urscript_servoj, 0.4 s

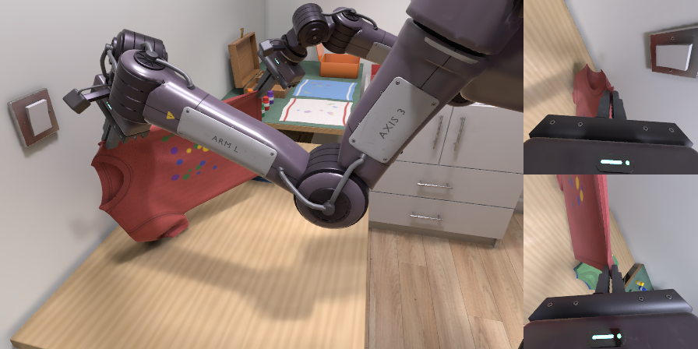R joints 32 3 -36 90 -27 -77 -29, 614 38 305, 61 15 -78, 79 3 62, 4. L joints 20 10 31 96 -56 -77 120, 597 428 304, 60 13 -79, 79 4 61, 4. Torso joints 900. Base. Camera -60 641 595, 64 -58 -51, -67 -74 -1
servoj([0.5580, 0.0478, -0.6262, 1.5761, -0.4684, -1.3502, -0.5141]) # right
rq_move(246) # right
servoj([0.3508, 0.1756, 0.5441, 1.6809, -0.9733, -1.3440, 2.0943]) # left
rq_move(246) # left
set_torso([0.900])
set_base([0.000, 0.000, 0.0000])

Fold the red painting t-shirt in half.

servoj([0.4852, 0.1311, -0.7298, 1.6634, -0.4151, -1.3505, -0.4542]) # right
rq_move(247) # right
servoj([0.2197, 0.1287, 0.6128, 1.7644, -1.0151, -1.2863, 2.0859]) # left
rq_move(255) # left
